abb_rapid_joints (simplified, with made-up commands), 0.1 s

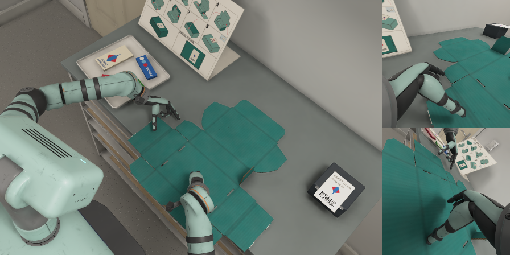R joints 25 19 -36 114 44 -86 33, 433 -26 21, 11 1 -99, 73 68 9, 61, tips 13 -11 103, 13 89 104, 5 37 62. L joints 34 52 -33 86 102 -55 37, 525 213 34, -22 -64 -73, -98 15 16, 61, tips 13 11 103, 13 -89 104, 5 -37 62. Torso joints 250. Base. Camera 77 -314 1110, 39 36 -85, 72 -69 4
T_ROB_R: MoveAbsJ [25.3,19.2,-36.1,113.6,44.2,-86.5,33.0], v10, fine, tool0;
T_ROB_R: g_MoveTo 60.9;
T_ROB_R: Set_thumb [12.8,-10.6,103.2];
T_ROB_R: Set_index [13.1,89.1,103.8];
T_ROB_R: Set_middle [4.9,36.8,62.4];
T_ROB_L: MoveAbsJ [33.8,52.5,-33.0,86.5,102.5,-54.7,36.6], v10, fine, tool0;
T_ROB_L: g_MoveTo 60.9;
T_ROB_L: Set_thumb [13.0,10.5,103.2];
T_ROB_L: Set_index [12.9,-89.3,103.7];
T_ROB_L: Set_middle [4.8,-36.6,62.2];
Set_torso [250.0];
Set_base [0.0,0.0,0.0];

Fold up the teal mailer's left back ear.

T_ROB_R: g_MoveTo 60.4;
T_ROB_R: Set_thumb [12.6,-10.3,103.3];
T_ROB_R: Set_index [13.3,88.3,103.9];
T_ROB_R: Set_middle [4.9,36.8,62.5];
T_ROB_L: MoveAbsJ [33.1,51.6,-32.5,84.0,103.9,-54.5,33.9], v150, fine, tool0;
T_ROB_L: g_MoveTo 60.4;
T_ROB_L: Set_thumb [13.3,10.5,102.9];
T_ROB_L: Set_index [12.4,-88.9,103.7];
T_ROB_L: Set_middle [4.8,-36.6,62.1];
Set_base [0.2,0.0,0.0];
